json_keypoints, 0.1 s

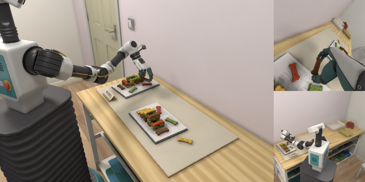R 582 -350 110, 0 0 -100, -30 -96 0, 64, tips 15 8 124, 24 87 125, 6 88 125, -11 43 56, -22 42 51. Base. Camera -508 -902 734, 75 43 -51, 47 -88 -5
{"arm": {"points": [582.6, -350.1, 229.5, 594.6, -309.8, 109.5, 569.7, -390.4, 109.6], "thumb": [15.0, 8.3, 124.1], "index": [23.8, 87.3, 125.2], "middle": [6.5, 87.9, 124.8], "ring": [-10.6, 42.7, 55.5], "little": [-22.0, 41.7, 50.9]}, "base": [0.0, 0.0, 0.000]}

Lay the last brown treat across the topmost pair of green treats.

{"arm": {"points": [582.8, -350.5, 229.6, 592.7, -317.2, 109.6, 572.1, -383.9, 109.6], "thumb": [16.3, 21.3, 123.3], "index": [22.9, 78.5, 125.1], "middle": [6.5, 83.9, 124.6], "ring": [-10.8, 43.0, 55.2], "little": [-21.2, 40.8, 51.7]}, "base": [7.8, 23.6, -0.018]}
